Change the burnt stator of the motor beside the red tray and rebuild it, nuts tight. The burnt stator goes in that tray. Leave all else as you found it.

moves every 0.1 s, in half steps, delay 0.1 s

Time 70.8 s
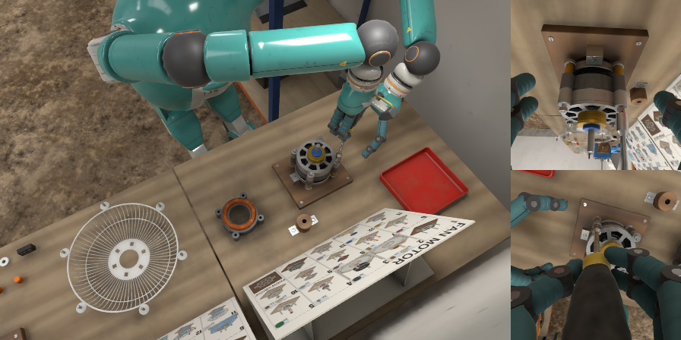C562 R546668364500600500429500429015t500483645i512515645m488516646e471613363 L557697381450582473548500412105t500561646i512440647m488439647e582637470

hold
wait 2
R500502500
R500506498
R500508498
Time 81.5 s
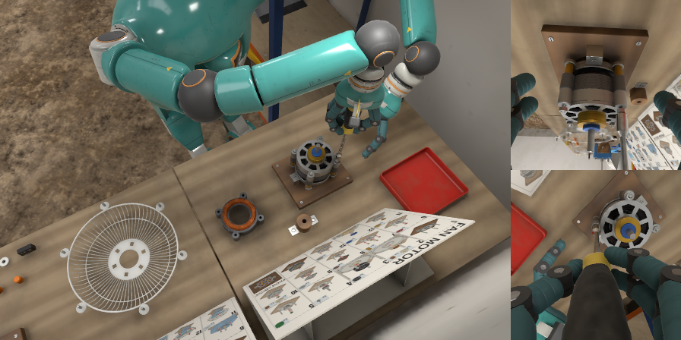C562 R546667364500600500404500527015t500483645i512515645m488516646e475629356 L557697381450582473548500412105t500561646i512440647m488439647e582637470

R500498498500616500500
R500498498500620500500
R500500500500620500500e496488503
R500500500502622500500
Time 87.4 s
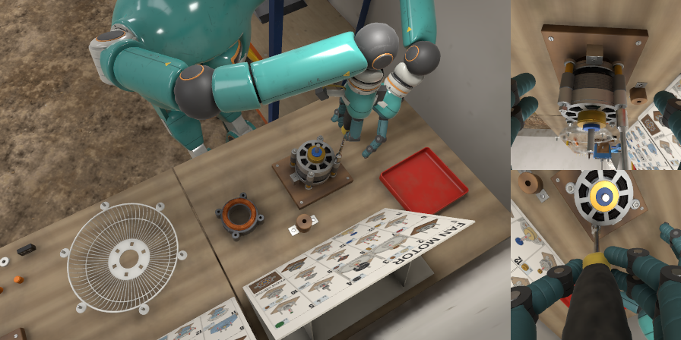C562 R546669364500600500490500600015t500483645i512515645m488516646e474627356 L557697381450582473548500412105t500561646i512440647m488439647e582637470

R500500502500392500500
R500498502500432500500
R500500500500474500500
hold
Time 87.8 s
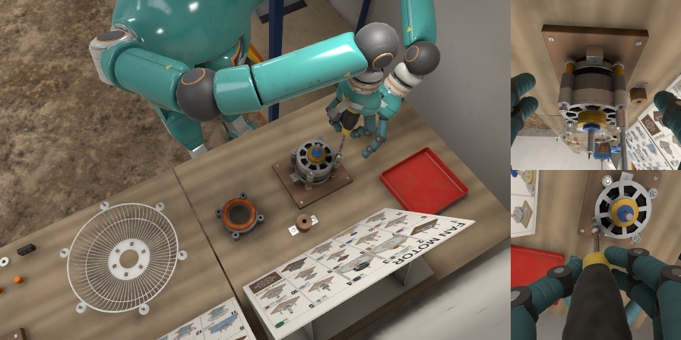C562 R546669364500600500426500568015t500483645i512515645m488516646e474628356 L557697381450582473548500412105t500561646i512440647m488439647e582637470

hold
hold
hold
R500496500
R500492500
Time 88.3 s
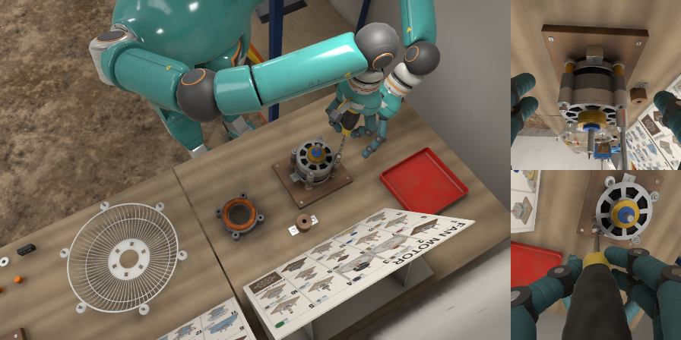C562 R546669364500600500426500567015t500483645i512515645m488516646e474628356 L557697381450582473548500412105t500561646i512440647m488439647e582637470

R500492500
R500492500
R500488500
R500486500500508500500
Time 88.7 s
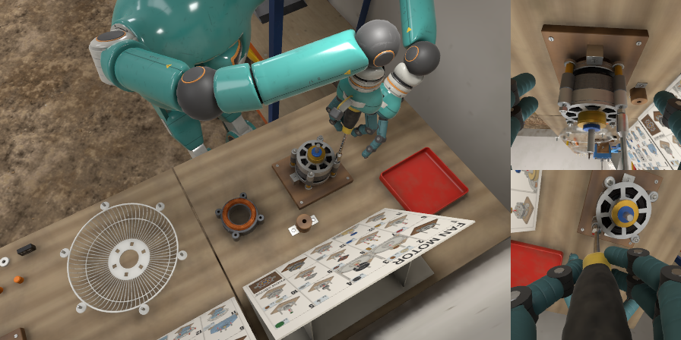C562 R547667364500600500426500567015t500483645i512515645m488516646e475628356 L557697381450582473548500412105t500561646i512440647m488439647e582637470

R495492497500548500500
R491496494500592500500e489488494
R488498492500612500500e482486491
R486498492500616500500e484486491
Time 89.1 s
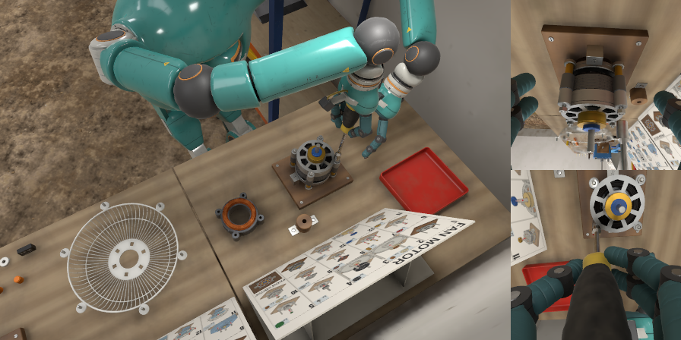C562 R545665363500600500463500593015t500483645i512515645m488516646e474626356 L557697381450582473548500412105t500561646i512440647m488439647e582637470

R486500492502616500500e484490489
R486500492502616502500e484488493
R484498491502616502500
R480496491500616500500
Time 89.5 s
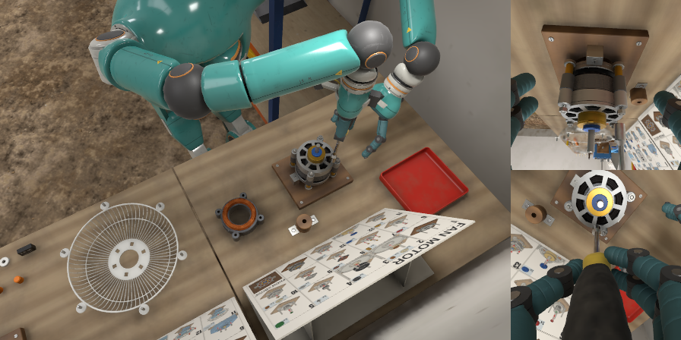C562 R542665361500600500547500588015t500483645i512515645m488516646e470623354 L557697381450582473548500412105t500561646i512440647m488439647e582637470

R477500488500616500500
R476500488500616500500e471482487
R476498488502616500500e472478489
R476496488502616500500e472478491
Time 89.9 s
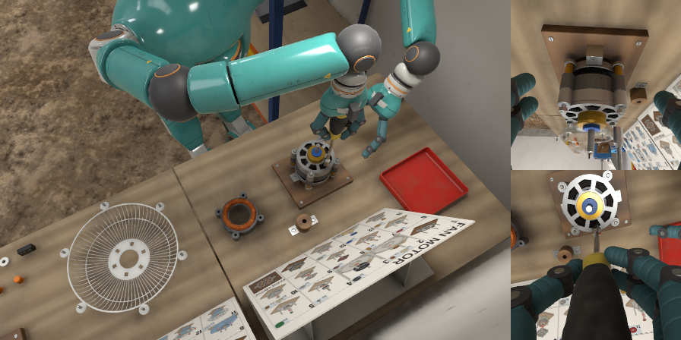C562 R537665359500600500598500521015t500483645i512515645m488516646e465621351 L557697381450582473548500412105t500561646i512440647m488439647e582637470

R478498490502616502500e477482494
R480500491500616502500e479482498
R484500493500616500500e479482498
R487498496500616500500e482480501
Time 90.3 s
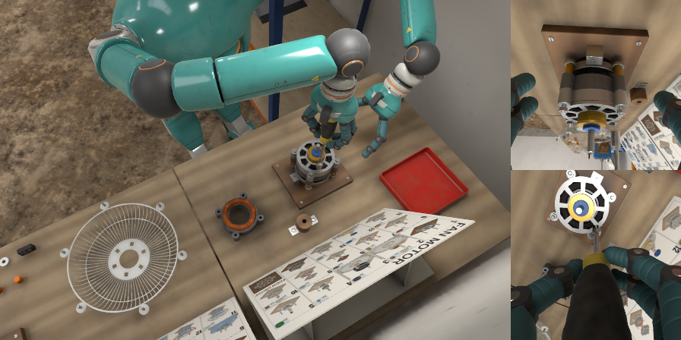C562 R533665357500600500580500440015t500483645i512515645m488516646e459616350 L557697381450582473548500412105t500561646i512440647m488439647e582637470

R487498496500616500500e485478505
R489500496500616500500e487480506
R491500496502616500500e487482506
R491498496502614500500e487480508
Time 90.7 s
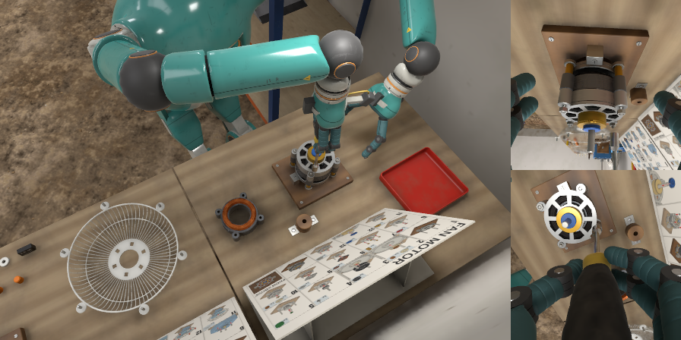C562 R530665356500600500505500400015t500483645i512515645m488516646e456612350 L557697381450582473548500412105t500561646i512440647m488439647e582637470

R493498497500596500500e492482510
R498498498500576500500
R500498500500552500500t500523489i500483493
R502498500500534500500
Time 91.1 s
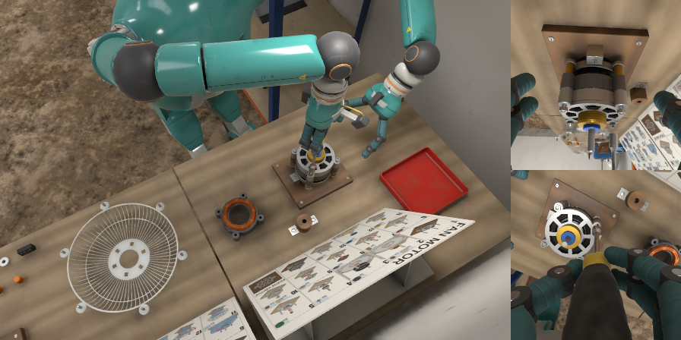C562 R529665355500600500443500418015t500483645i512515645m488516646e454609352 L557697381450582473548500412105t500561646i512440647m488439647e582637470

R500500500500516500500
R500500500
hold
hold
hold
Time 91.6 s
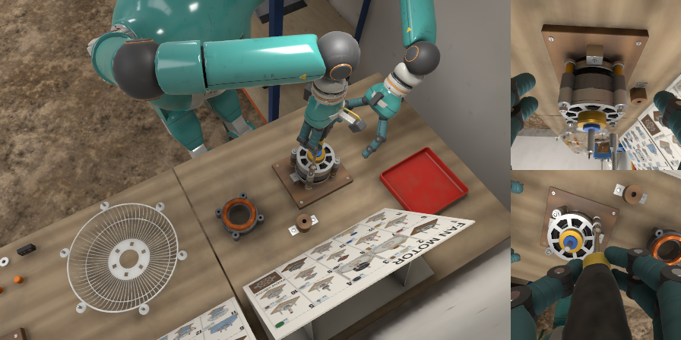C562 R529665355500600500434500425015t500483645i512515646m488516646e454608353 L557697381450582473548500412105t500561646i512440647m488439647e582637470

R498510502
R498520502
R498520500
R500512500
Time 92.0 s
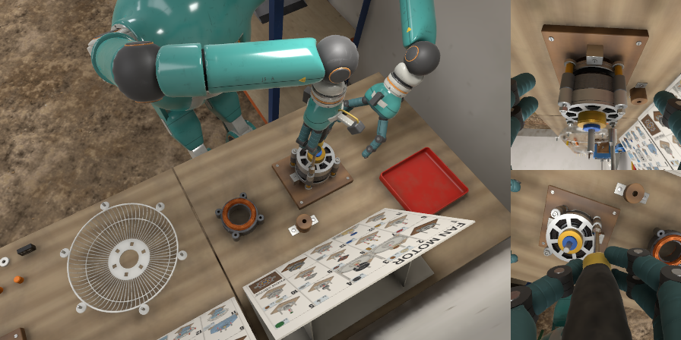C562 R529668356500600500435500424015t500483645i512515646m488516646e454609352 L557697381450582473548500412105t500561646i512440647m488439647e582637470

R500506500
R500506500
R500506500
R500508500
hold
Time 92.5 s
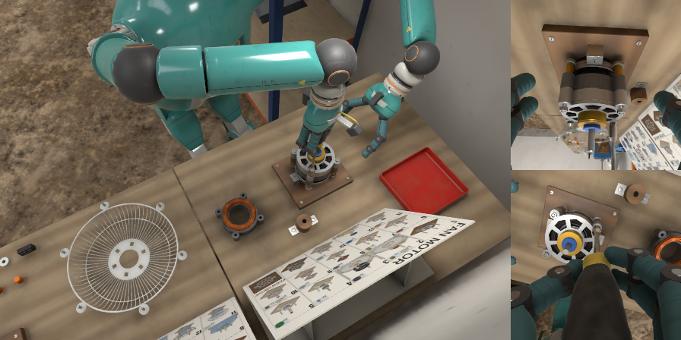C562 R529669356500600500434500424015t500483645i512515645m488516646e454609351 L557697381450582473548500412105t500561646i512440647m488439647e582637470

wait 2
R500500498
R500496498
R500496500
R500496500
R500498500
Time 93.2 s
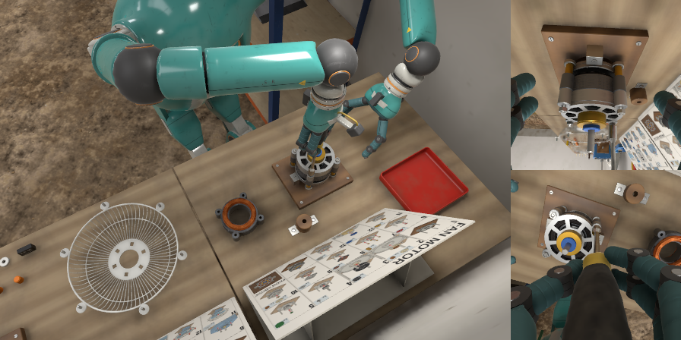C562 R529669356500600500435500424015t500483645i512515646m488516646e454609351 L557697381450582473548500412105t500561646i512440647m488439647e582637470

R500502500
R500506500
R500506500
R500506500
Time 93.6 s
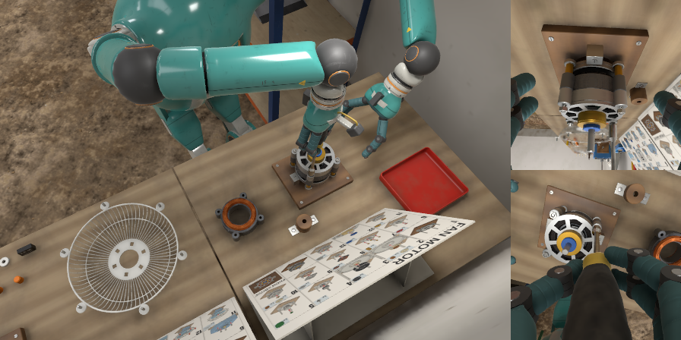C562 R529669356500600500435500424015t500483645i512515646m488516646e454609351 L557697381450582473548500412105t500561646i512440647m488439647e582637470

Re501494504
hold
hold
hold
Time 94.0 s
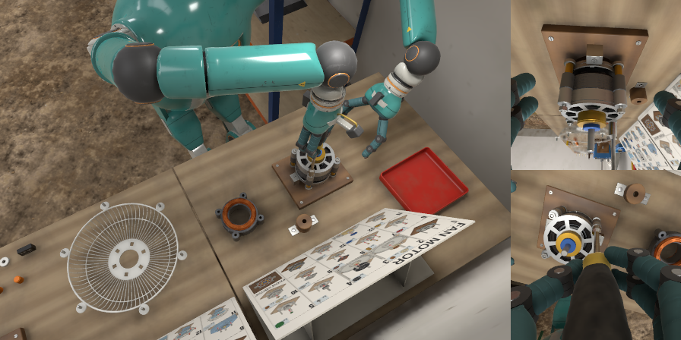C562 R529670356500600500434500424015t500483645i512515646m488516646e454609352 L557697381450582473548500412105t500561646i512440647m488439647e582637470

hold
R500498500500452500500
R498498500500402500500
R498500498500384500500e499520484
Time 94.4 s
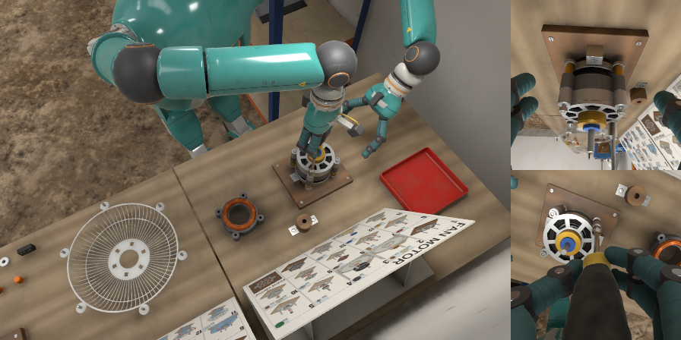C562 R529670356500600500445500416015t500483645i512515646m488516646e454610351 L557697381450582473548500412105t500561646i512440647m488439647e582637470

R498500498500384500500
R500500500500382500500
R500500498500382500500e502520487
R500500498500382500500
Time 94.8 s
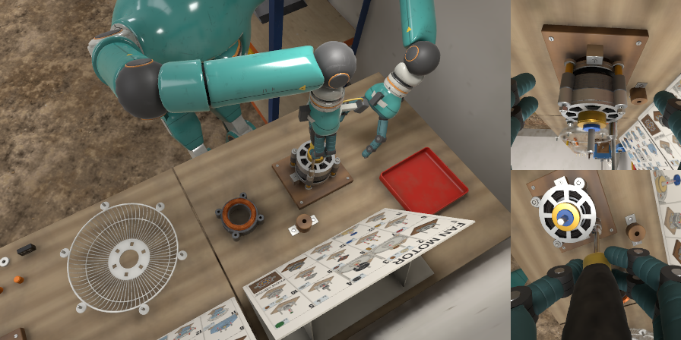C562 R529670355500600500529500404015t500483645i512515646m488516646e454615347 L557697381450582473548500412105t500561646i512440647m488439647e582637470

R500500498500382500500e500518490
R500500498500382500500
R500500500500382500500e505516493
R500500500500382500500
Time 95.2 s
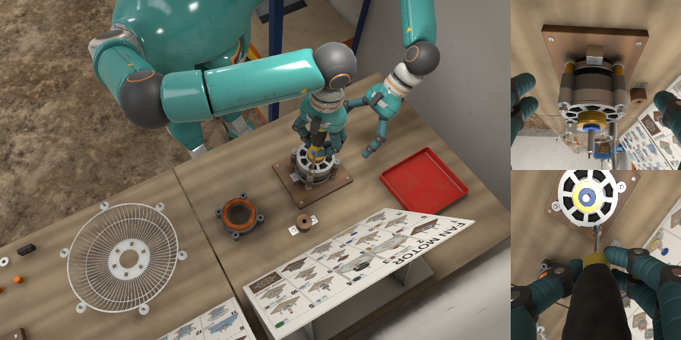C562 R529670355500600500592500462015t500483645i512515646m488516646e455619345 L557697381450582473548500412105t500561646i512440647m488439647e582637470

R502500500500382500500
R502500500500382500500e503518493
R502500500500382500500
R500500502500382500500e503514495
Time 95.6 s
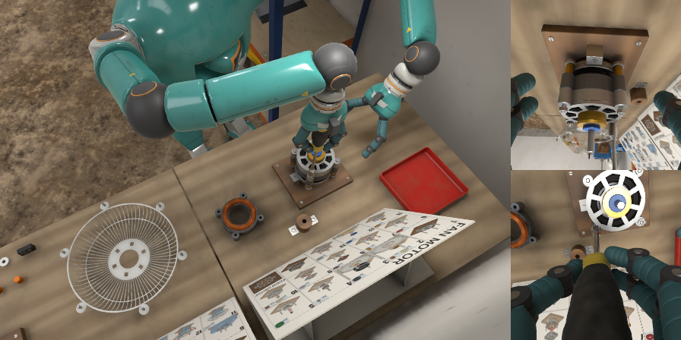C562 R529670355500600500589500547015t500483645i512515646m488516646e456623343 L557697381450582473548500412105t500561646i512440647m488439647e582637470

R500500502500382500500
R500500502500382500500e506512497
R502500502500382500500
R500500502500382500500
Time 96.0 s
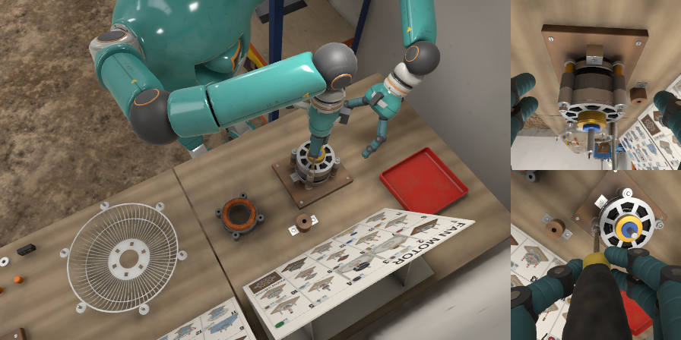C562 R529670355500600500521500598015t500483645i512515646m488516646e457626342 L557697381450582473548500412105t500561646i512440647m488439647e582637470

R500500502500382500500e502510498
R500500502500382500500
R500500502500384500500
R498500502500384500500
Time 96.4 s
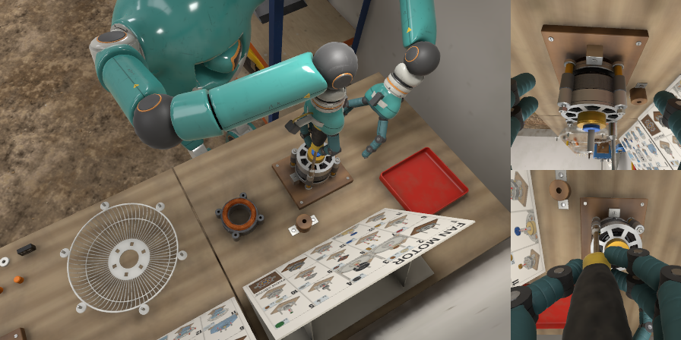C562 R529670355500600500437500578015t500483645i512515646m488516646e458628342 L557697381450582473548500412105t500561646i512440647m488439647e582637470

R498500502500390500500e502510498
R498500502500430500500
hold
R500500500
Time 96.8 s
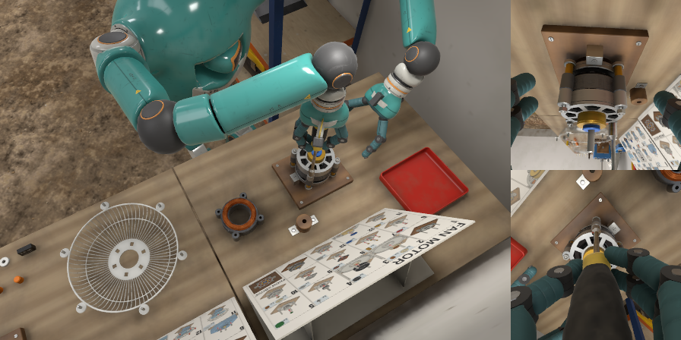C562 R529670356500600500401500517015t500483645i512515646m488516646e458631341 L557697381450582473548500412105t500561646i512440647m488439647e582637470

hold
R500498500500500502500
R500490500
R500484500500508500500
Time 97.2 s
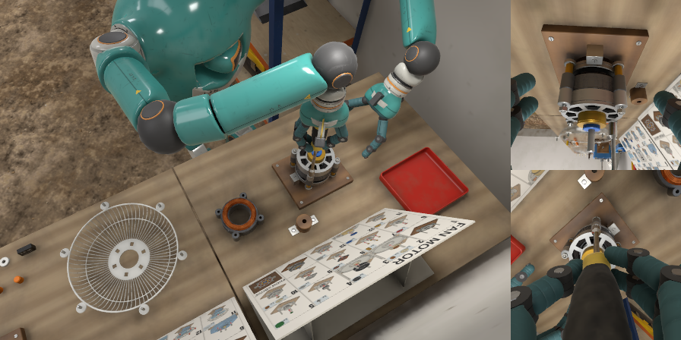C562 R529670355500600500401500515015t500483645i512515646m488516646e459631341 L557697381450582473548500412105t500561646i512440647m488439647e582637470

R500488500500550500500
R502496498500594500500e497484505
R502500498500614500500
R500498498502620500500
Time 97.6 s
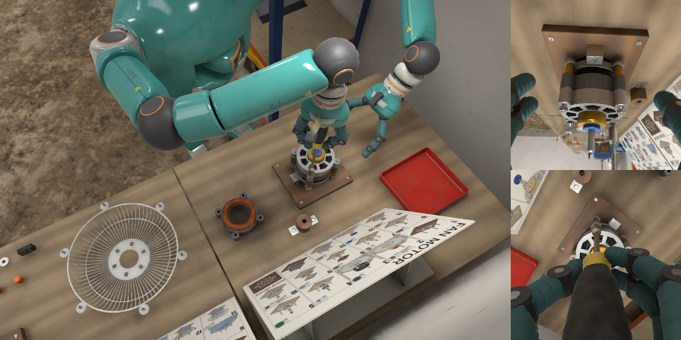C562 R530668355500600500413500549015t500483645i512515646m488516646e459629342 L557697381450582473548500412105t500561646i512440647m488439647e582637470

R500500498502622500500e496488503
R500498498500620500500
R498498500500620502500e495480507
R498498500502620500500
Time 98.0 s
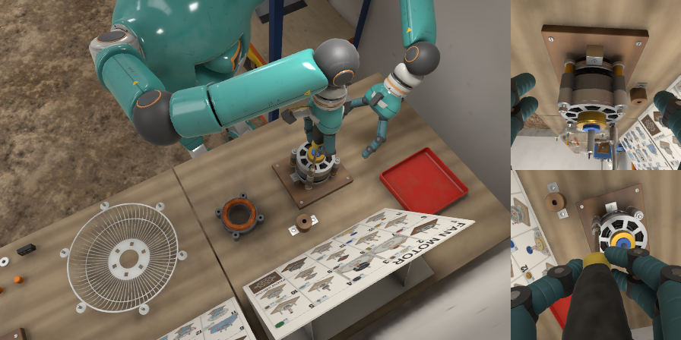C562 R530668355500600500484500599015t500483645i512515646m488516646e458626343 L557697381450582473548500412105t500561646i512440647m488439647e582637470

R498498498502622500500
R498500498500620500500e495484505
R500500500500620500500
R498498502500620500500
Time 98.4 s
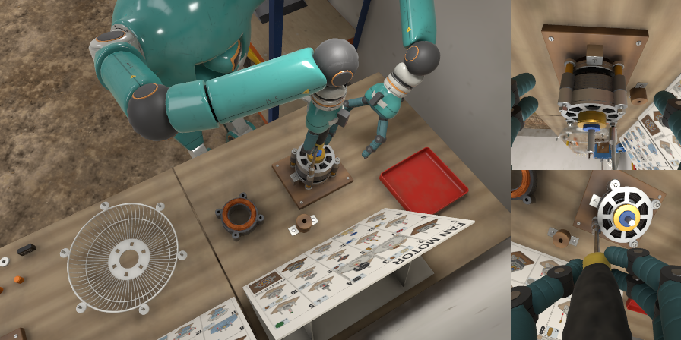C562 R529668355500600500567500574015t500483645i512515646m488516646e456623344 L557697381450582473548500412105t500561646i512440647m488439647e582637470

R498500500502620500500e495480507
R498500500502620500500
R498498502502620500500
R500500502500620500500e496482509
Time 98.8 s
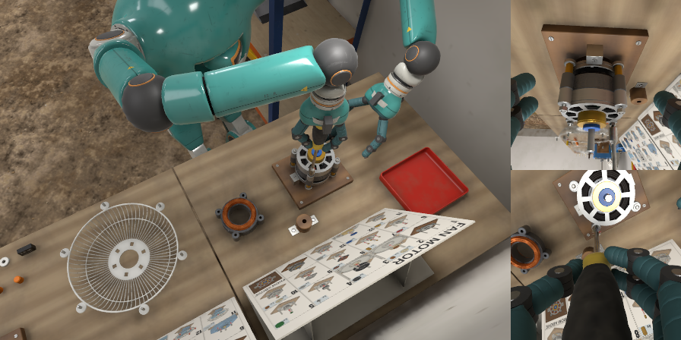C562 R529668355500600500600500494015t500483645i512515646m488516646e455619345 L557697381450582473548500412105t500561646i512440647m488439647e582637470

R500498502500620500500
R500498502500622500500e496478513
R498500502502620500500
R500500502502620500500e497476515
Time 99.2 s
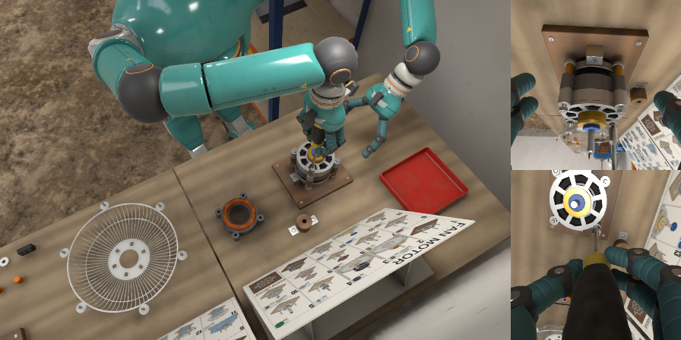C562 R529668355500600500557500418015t500483645i512515646m488516646e455615347 L557697381450582473548500412105t500561646i512440647m488439647e582637470

R500500500500620500500
R502498502500616500500
R502498502500600500500
R502498500500578500500e500484514
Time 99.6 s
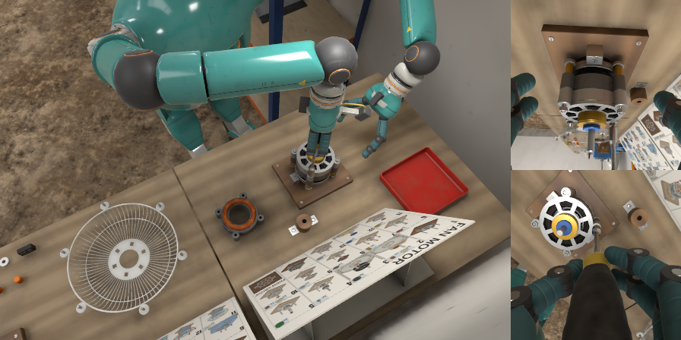C562 R529668356500600500473500404015t500483645i512515646m488516646e454611350 L557697381450582473548500412105t500561646i512440647m488439647e582637470

R500500500500554500500
R500500500500534500500
R500498500500518500500
hold
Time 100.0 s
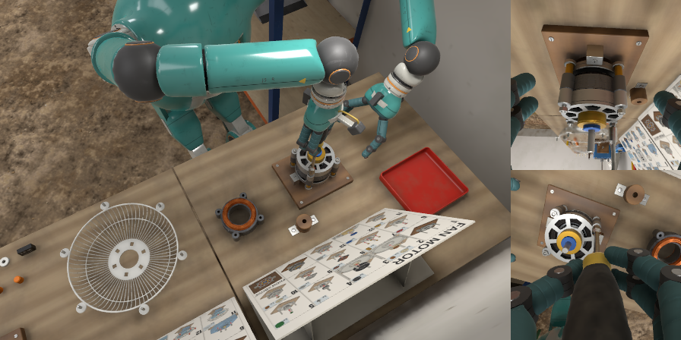C562 R529668356500600500434500425015t500483645i512515646m488516646e454608352 L557697381450582473548500412105t500561646i512440647m488439647e582637470

hold
hold
hold
R500504500
R500510500
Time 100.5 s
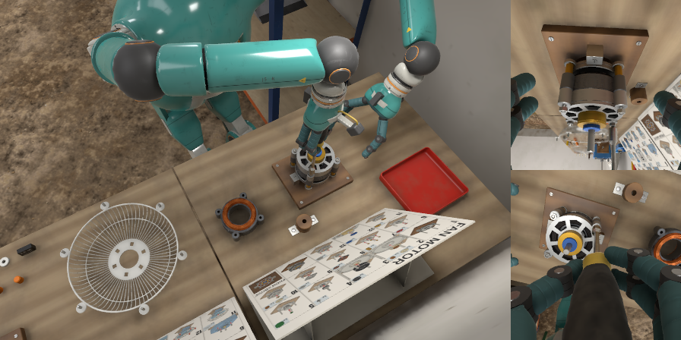C562 R529668356500600500432500426015t500483645i512515646m488516646e454608352 L557697381450582473548500412105t500561646i512440647m488439647e582637470

R500510500
R500508500
hold
R500502500
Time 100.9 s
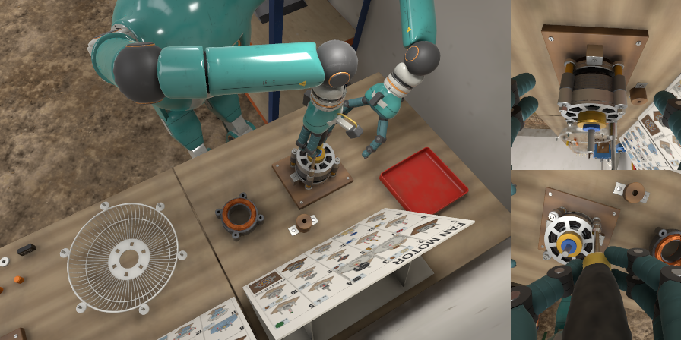C562 R529670356500600500432500426015t500483645i512515646m488516646e454609352 L557697381450582473548500412105t500561646i512440647m488439647e582637470

hold
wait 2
R498500500500450500500
R498500498500402500500e498514486
R498500498500384500500
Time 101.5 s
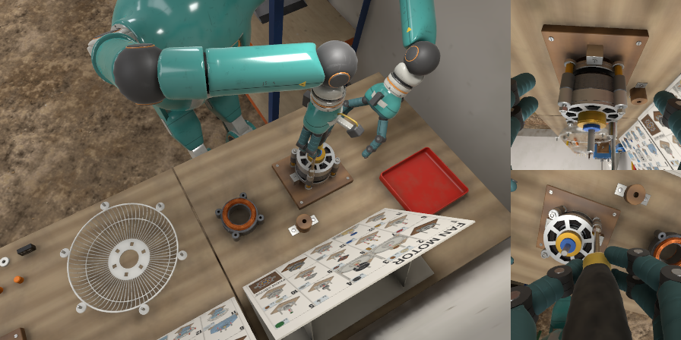C562 R529670356500600500443500418015t500483645i512515646m488516646e454610351 L557697381450582473548500412105t500561646i512440647m488439647e582637470

R500500500500382500500
R500500498500382500500e502520487
R500500498500382500500
R500500500500382500500
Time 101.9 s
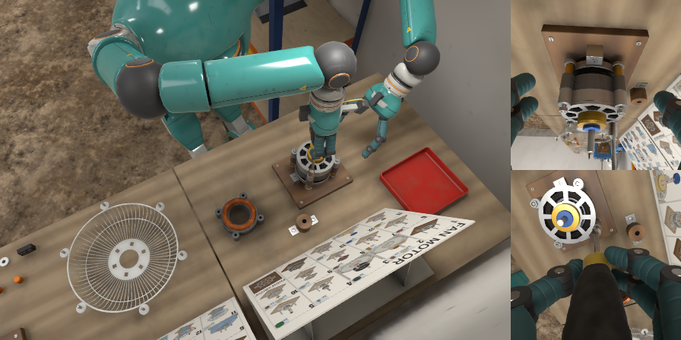C562 R529670355500600500527500404015t500483645i512515646m488516646e454614348 L557697381450582473548500412105t500561646i512440647m488439647e582637470

R500500498500380500500e502518489
R500500498500382500500
R500500500500382500500
R502500500500382500500e503516493
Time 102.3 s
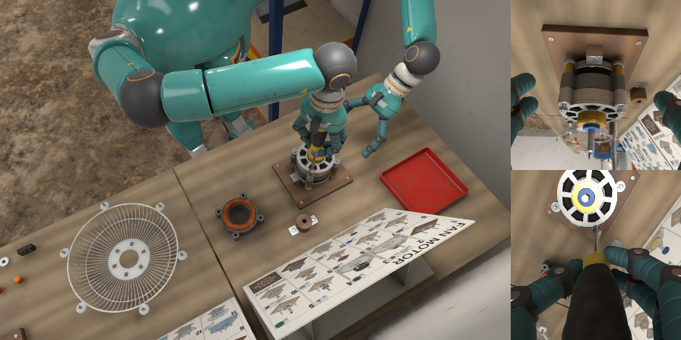C562 R529670355500600500592500460015t500483645i512515646m488516646e455618345 L557697381450582473548500412105t500561646i512440647m488439647e582636470

R502500500500382500500
R502500500500380500500
R502500500500380500500e505516495
R500500500500380500500
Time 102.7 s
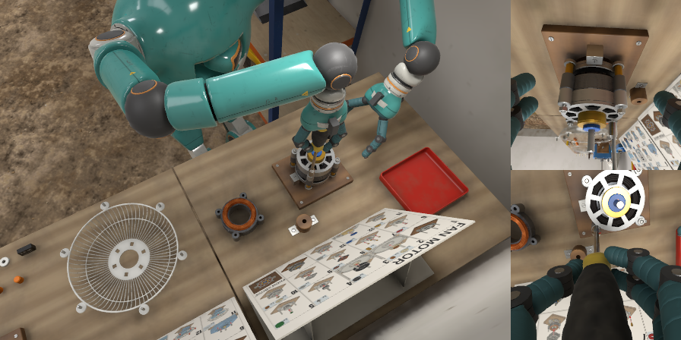C562 R529670355500600500589500545015t500483645i512515646m488516646e456623343 L557697381450582473548500412105t500561646i512440647m488439647e582637470

R500500502500382500500
R500500502500382500500e506512497
R502500502500382500500
R500500502500380500500
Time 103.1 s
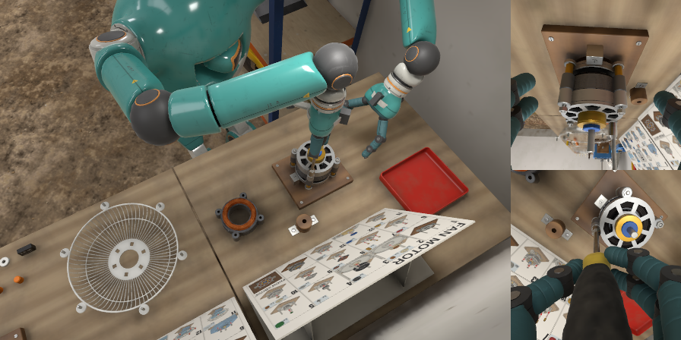C562 R529670355500600500522500598015t500483645i512515646m488516646e457626343 L557697381450582473548500412105t500561646i512440647m488439647e582636470

R500500502500382500500e504512497
R500500502500382500500
R500498502500382500500
R500498502500382500500e502512498
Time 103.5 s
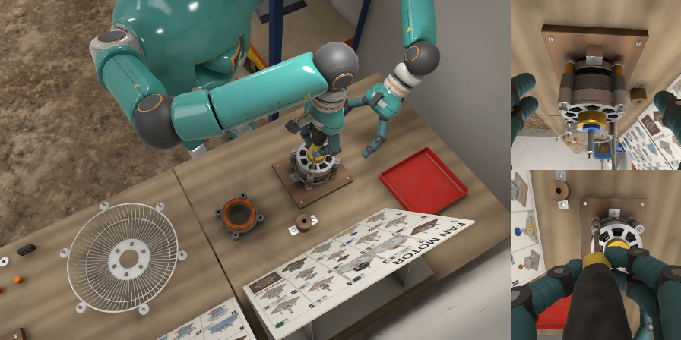C562 R530670355500600500438500578015t500483645i512515646m488516646e458629342 L557697381450582473548500412105t500561646i512440647m488439647e582636470

R498498502500390500500
R498492502500430500500
R500484500500482500500
R500486500500546500500e499482506
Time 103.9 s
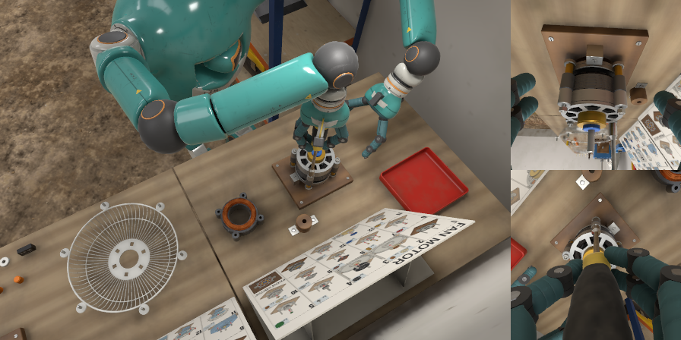C562 R530669355500600500401500516015t500483645i512515646m488516646e459630342 L557697381450582473548500412105t500561646i512440647m488439647e582637470

R500494500500596500500t500522490m500483493e497484505
R500500498500616500500
R500498498502618500500e496486503
R500500498502620500500
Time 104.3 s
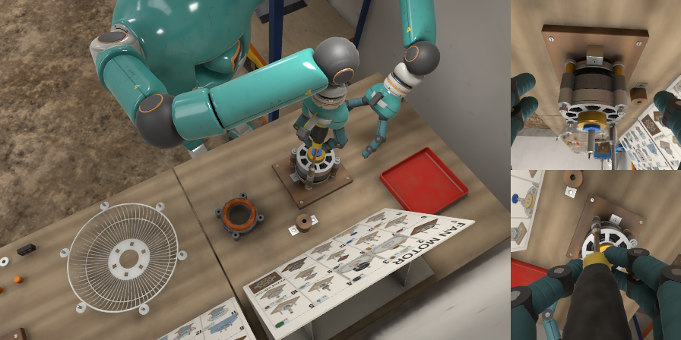C562 R530668355500600500425500567015t500483645i512515646m488516646e458628342 L557697381450582473548500412105t500561646i512440647m488439647e582637470

R500498498500622500500
R500500498500620502500e495486505
R500498500502620500500
R498500500502620500500e491482504
